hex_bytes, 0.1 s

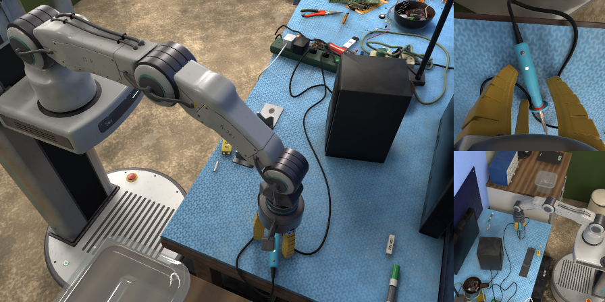R 78 773 408, 0 100 0, -99 0 11, 60. Camera 785, -3 76 65, 100 4 0

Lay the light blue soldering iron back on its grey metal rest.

80180A7FF800800800CDD
